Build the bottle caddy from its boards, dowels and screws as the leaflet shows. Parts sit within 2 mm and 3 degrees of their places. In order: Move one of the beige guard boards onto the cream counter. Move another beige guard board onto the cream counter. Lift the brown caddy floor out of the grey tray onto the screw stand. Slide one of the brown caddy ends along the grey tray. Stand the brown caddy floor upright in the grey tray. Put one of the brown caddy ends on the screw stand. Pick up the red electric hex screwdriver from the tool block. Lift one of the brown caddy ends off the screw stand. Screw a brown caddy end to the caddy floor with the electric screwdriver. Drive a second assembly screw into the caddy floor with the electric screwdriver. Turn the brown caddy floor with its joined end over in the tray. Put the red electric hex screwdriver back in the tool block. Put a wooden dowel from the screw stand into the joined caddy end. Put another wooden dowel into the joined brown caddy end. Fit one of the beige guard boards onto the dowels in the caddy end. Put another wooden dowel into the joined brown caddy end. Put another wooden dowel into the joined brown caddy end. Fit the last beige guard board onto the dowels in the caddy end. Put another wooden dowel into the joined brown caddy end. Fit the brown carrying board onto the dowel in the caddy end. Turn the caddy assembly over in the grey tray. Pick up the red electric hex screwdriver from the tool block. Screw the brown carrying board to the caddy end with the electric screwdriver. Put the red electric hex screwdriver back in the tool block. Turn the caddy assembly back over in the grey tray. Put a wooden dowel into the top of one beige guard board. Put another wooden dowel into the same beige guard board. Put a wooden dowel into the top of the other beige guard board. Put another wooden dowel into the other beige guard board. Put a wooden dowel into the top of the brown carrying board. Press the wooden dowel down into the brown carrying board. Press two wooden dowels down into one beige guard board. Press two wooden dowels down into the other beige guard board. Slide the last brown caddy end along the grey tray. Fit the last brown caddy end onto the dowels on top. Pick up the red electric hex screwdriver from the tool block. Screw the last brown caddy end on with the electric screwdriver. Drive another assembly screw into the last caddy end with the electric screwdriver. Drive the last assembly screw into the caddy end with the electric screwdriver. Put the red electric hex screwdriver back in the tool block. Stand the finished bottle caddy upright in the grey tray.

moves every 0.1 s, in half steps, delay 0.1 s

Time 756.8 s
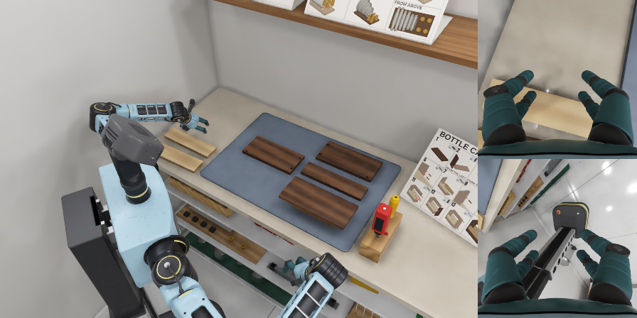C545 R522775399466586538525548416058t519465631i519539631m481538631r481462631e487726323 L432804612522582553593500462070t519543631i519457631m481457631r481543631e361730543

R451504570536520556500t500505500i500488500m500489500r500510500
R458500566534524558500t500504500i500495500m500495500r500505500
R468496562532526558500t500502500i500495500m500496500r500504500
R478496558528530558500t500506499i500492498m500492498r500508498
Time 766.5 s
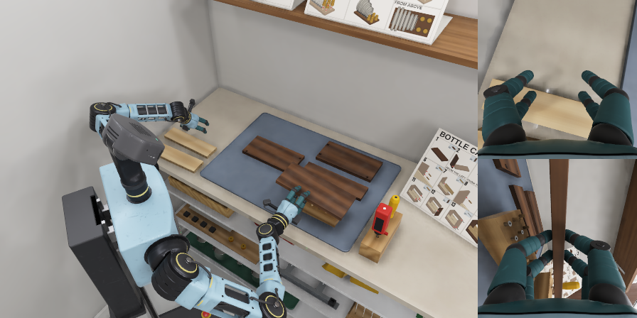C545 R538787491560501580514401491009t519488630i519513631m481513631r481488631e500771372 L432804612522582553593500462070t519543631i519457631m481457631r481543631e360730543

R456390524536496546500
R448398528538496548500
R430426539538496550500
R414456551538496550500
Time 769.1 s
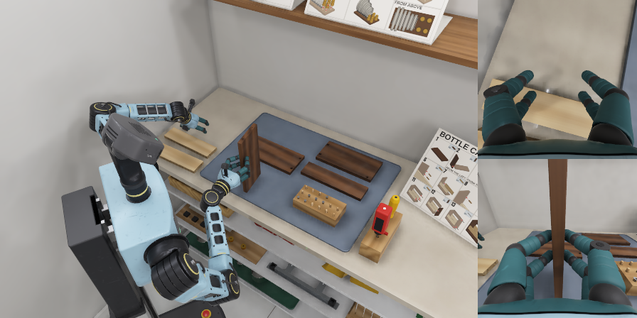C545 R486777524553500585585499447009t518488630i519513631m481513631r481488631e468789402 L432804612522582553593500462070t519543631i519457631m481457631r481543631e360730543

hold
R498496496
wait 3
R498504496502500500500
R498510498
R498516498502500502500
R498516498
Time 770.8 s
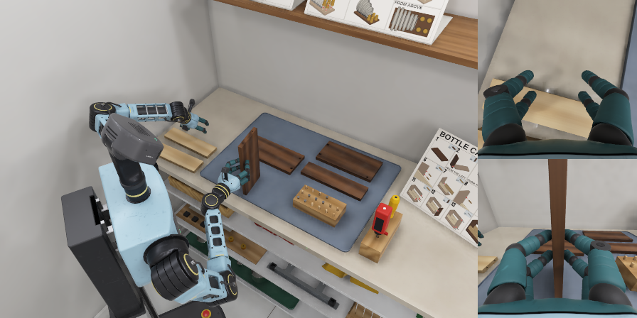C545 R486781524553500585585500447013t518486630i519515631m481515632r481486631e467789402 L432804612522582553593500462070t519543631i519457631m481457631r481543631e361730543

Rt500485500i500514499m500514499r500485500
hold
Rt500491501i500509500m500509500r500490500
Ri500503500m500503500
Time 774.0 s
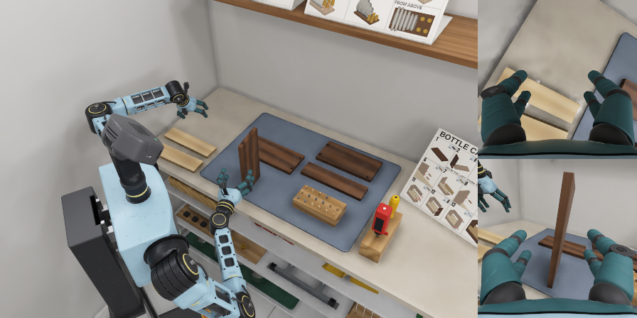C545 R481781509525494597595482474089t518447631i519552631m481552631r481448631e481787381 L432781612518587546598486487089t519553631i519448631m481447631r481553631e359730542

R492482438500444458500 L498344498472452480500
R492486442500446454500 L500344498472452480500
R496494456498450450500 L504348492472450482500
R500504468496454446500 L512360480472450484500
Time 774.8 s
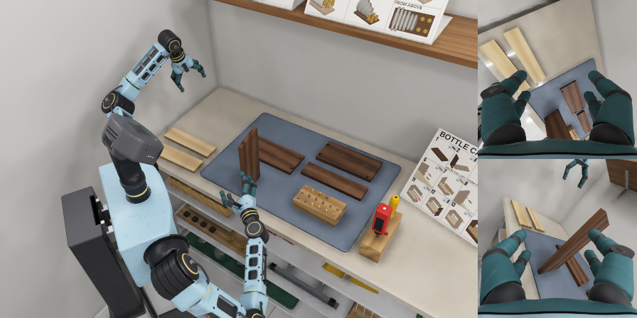C545 R479780496465502594569433527090t518447631i519553631m481553631r481447631e488782368 L437736605517595526582472549089t519553631i519447631m481447631r481553631e376724552

R540538504482468440500 L591498373474448494500
R548540502478470440500 L591500373474448494500
R560540498474472442500e558438542 L593498375474450494500
R568540492470474442500 L593500375472450496500e570480509
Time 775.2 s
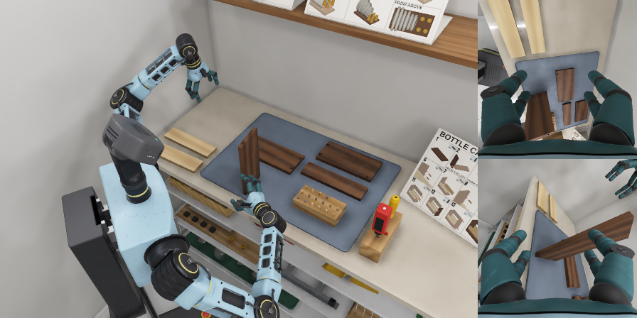C545 R485787497452525584535418544090t518447631i519553631m481553631r481447631e496775375 L453736584514598517562478575089t519553631i519447631m481447631r481553631e384723554

R580536485468476444500 L595500373472448496500
R588532479464478444500 L593498373474448498500
R596524473460482446500 L593498373476448502500
R602516465456484446500 L593498373476448504500
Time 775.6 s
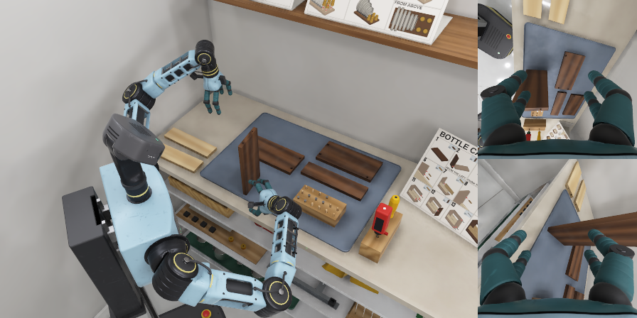C545 R498795495454555570500421562090t518447631i519553631m481553631r481447631e505764382 L469736563512599507536489593089t519553631i519447631m481447631r481553631e396719556

R608506459454488450500 L593500373476448504500
R610496451452490452500 L593500373476448506500
R602488449454494458500 L591500375476448506500
R592480449456496462500 L589500377478450506500e598480467
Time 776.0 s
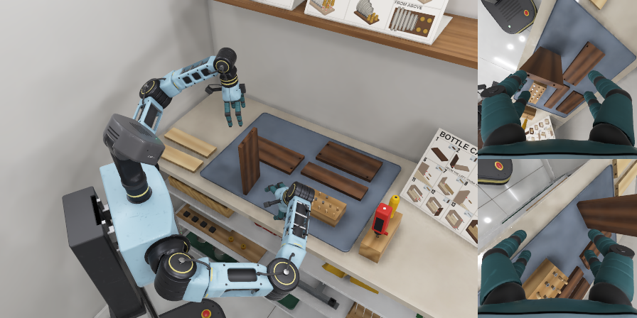C545 R517798488469582548473444578090t518447631i519553631m481553631r481447631e510752389 L485736542509600497506503600089t519553631i519447631m481447631r481553631e413716554

R578478455462500470500 L583500387480454504500e586484465
R564478462468500474500 L573500397482458504500e576484463
R546484470476500480500 L561500414484464502500
R532488478482500486500 L551500428486470502500
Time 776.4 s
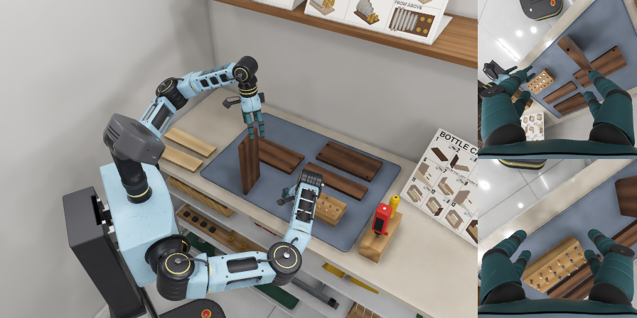C545 R533795480485595527463469588090t518447631i519553631m481553631r481447631e512742394 L500736523507599487478514597089t519553631i519447631m481447631r481553631e429713548

R518494486 L538500444490478502500
L528500460492484500500
R500498498498500498500 L516500476496490500500
hold
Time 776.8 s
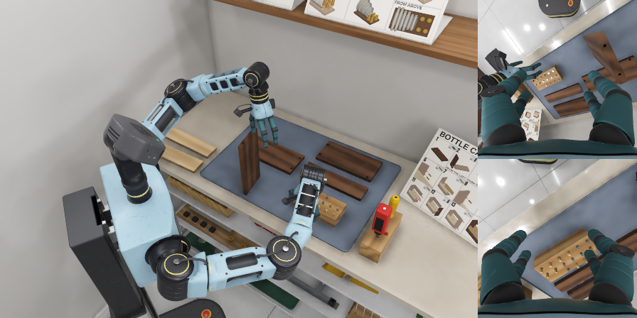C545 R537793477491598519462479590090t518447631i519553631m481553631r481447631e512739396 L508736513507598482464520591089t519553631i519447631m481447631r481553631e436712544

hold
hold
hold
hold
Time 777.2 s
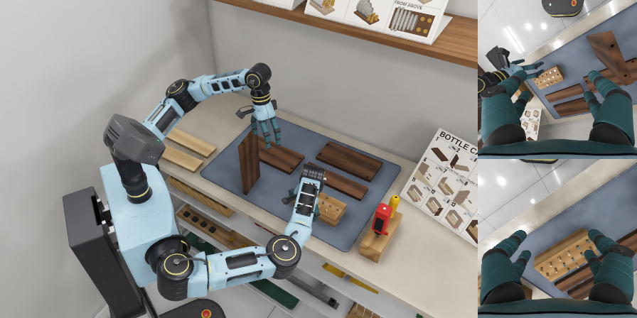C545 R537793478492598519462479590090t518447631i519553631m481553631r481447631e512739396 L509736512508598481462520590089t519553631i519447631m481447631r481553631e437712543

R498500498
R496502498
hold
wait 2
B501500501
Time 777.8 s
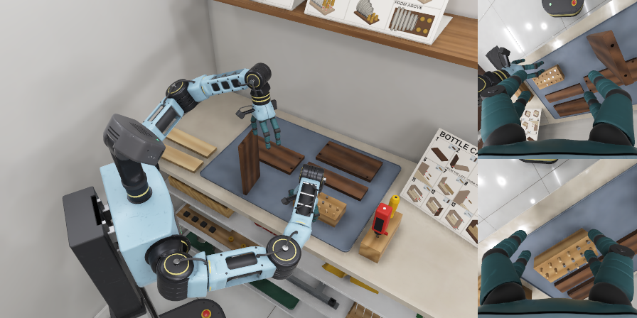C545 R537794478492598519462479590090t518447631i519553631m481553631r481447631e512740396 L509736512508598481462520590089t519553631i519447631m481447631r481553631e437712543

B505500508
B513500520
B523499535
B533499549
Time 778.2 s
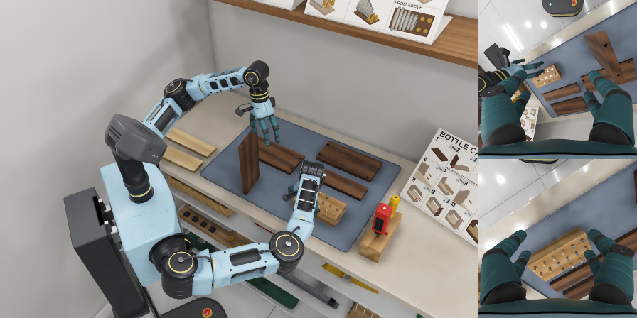C545 R538793484491598519458479588090t518447631i519553631m481553631r481447631e515740400 L508735516509598482458520589089t519553631i519447631m481447631r481553631e436712545

B540500560
B545501567
B548501572
B548501574
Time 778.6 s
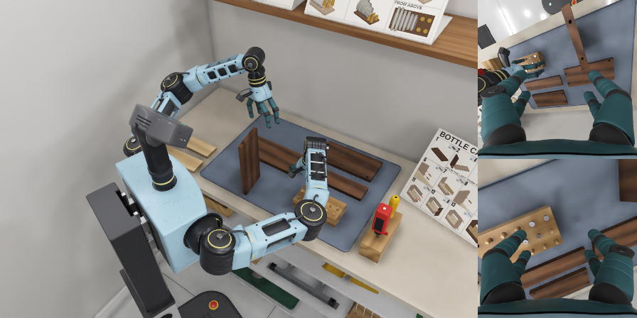C545 R542794514487598517443479579090t518447631i519553631m481553631r481447631e533740425 L507736542511598483443520579089t519553631i519447631m481447631r481553631e431712555

B547501572
B544500566
B539500558
B531500547
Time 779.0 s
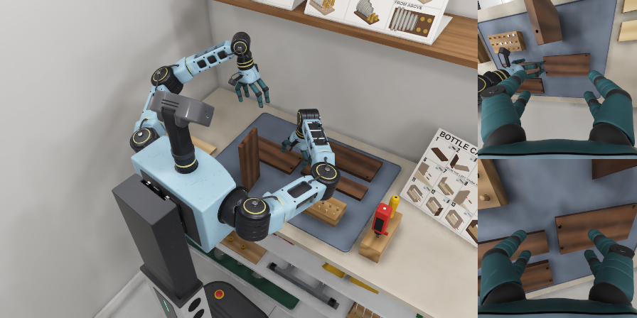C545 R538794549484598513427479566090t518447631i519553631m481553631r481447631e548739460 L498736568515598486428520566089t519553631i519447631m481447631r481553631e421712566

B522500534
B512500520
hold
hold
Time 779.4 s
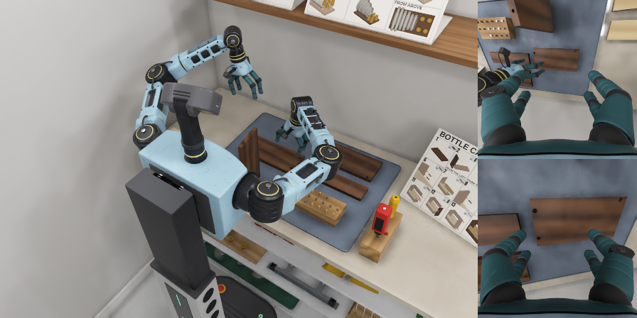C545 R534794564483598512422480559090t518447631i519553631m481553631r481447631e553739479 L493736579516598487422521559089t519553631i519447631m481447631r481553631e414712571

hold
hold
hold
hold
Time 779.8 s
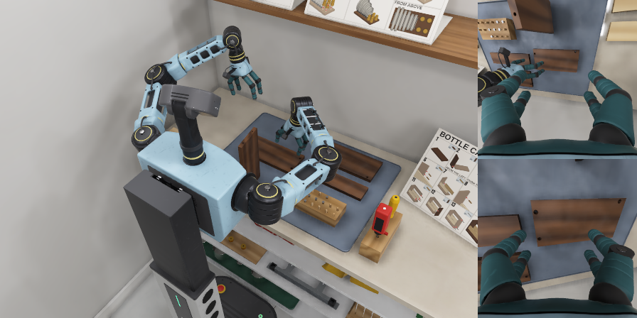C545 R534794563483598512422479559090t518447631i519553631m481553631r481447631e553739480 L493736578516598488422520559089t519553631i519447631m481447631r481553631e415712570

hold
hold
hold
hold
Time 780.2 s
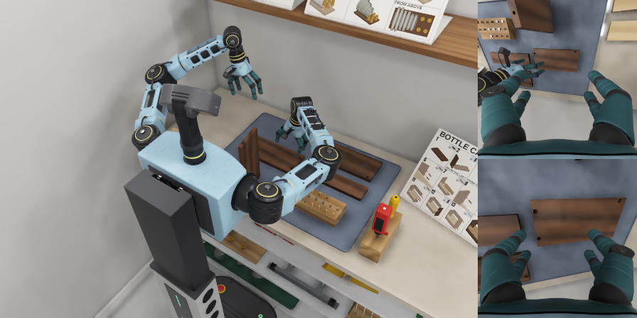C545 R534794563483598512422479559090t518447631i519553631m481553631r481447631e553740480 L493736578516598488422520559089t519553631i519447631m481447631r481553631e415712570

hold
R498516498 L502522502
R496532496 L504548504
R494542496 L506576508
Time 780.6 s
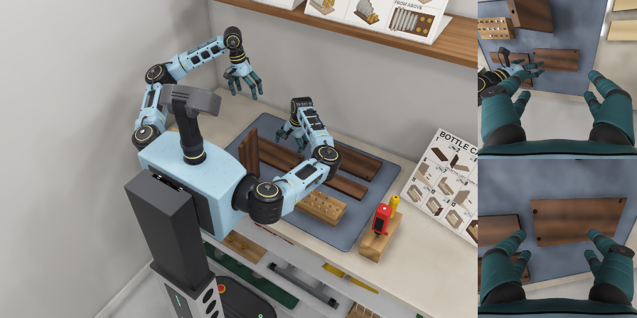C545 R534794563483598512422479559090t518447631i519553631m481553631r481447631e553740480 L493737579516598488422520559089t519553631i519447631m481447631r481553631e415712571

R496542498 L508594512
R498536498 L512610516
R500526496 L512624518
R500516496 L514634518
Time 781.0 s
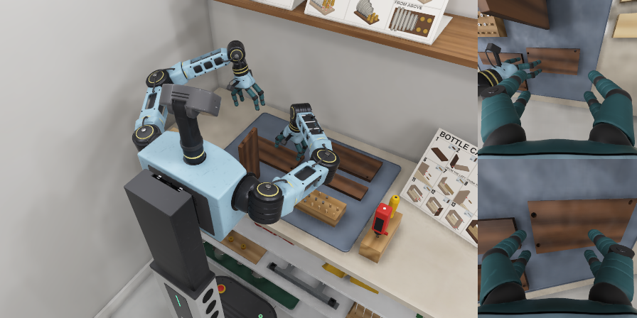C545 R533802563483598512422479559090t518447631i519553631m481553631r481447631e552743480 L495752581516598487422520559089t519553631i519447631m481447631r481553631e414718572

L514640518
L514638518500498498500
L512634518
L510622518
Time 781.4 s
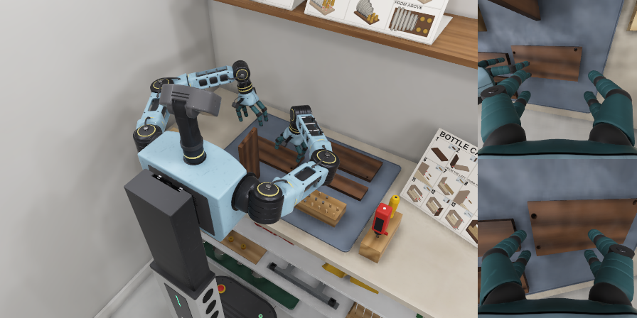C545 R534804563483598512422479559090t518447631i519553631m481553631r481447631e552744480 L497778585516598487422521559089t519553631i519447631m481447631r481553631e414728572

L510608514
L508590510
L506574506
L502556502
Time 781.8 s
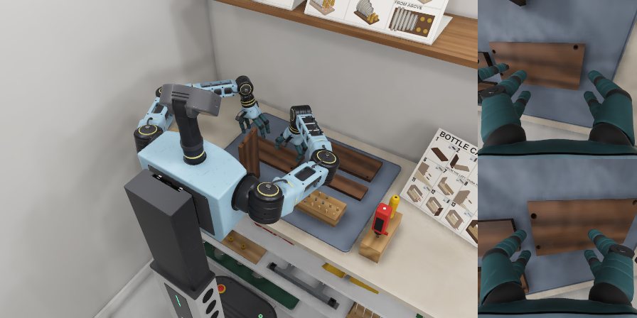C545 R534804563483598512422479559090t518447631i519553631m481553631r481447631e552744480 L499797588516598487422521559089t519553631i519447631m481447631r481553631e417736572

L500540500
hold
L500508498
hold
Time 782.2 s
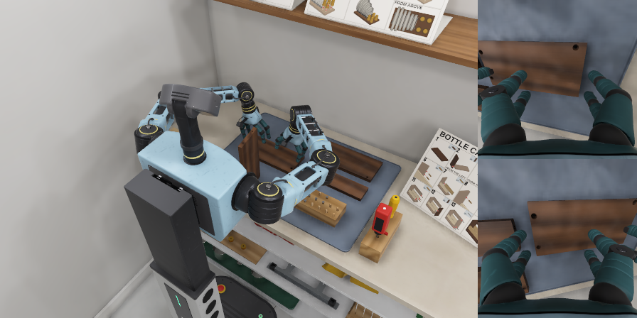C545 R534804563483598512422479559090t518447631i519553631m481553631r481447631e552744480 L499803588516598487422521559089t519553631i519447631m481447631r481553631e418739571

hold
hold
R498518496502498500500 L498520498502500500500
R496538496 L498540498
R498552494 L498554498
